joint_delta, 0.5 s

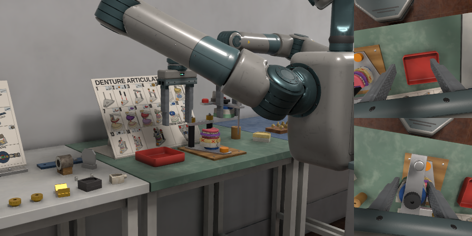R joints 104 22 -87 110 -76 93 -92, 513 -32 963, 0 0 -100, -1 100 0, 65. L joints 128 42 -118 121 113 -76 69, 499 210 966, 0 0 -100, -1 100 0, 82. Torso joints 585. Base. Camera -615 1078 1220, 78 -61 -17, -61 -79 1

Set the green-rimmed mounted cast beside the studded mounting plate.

R531666525675557515517490 L450333534411516544570500 B500500500
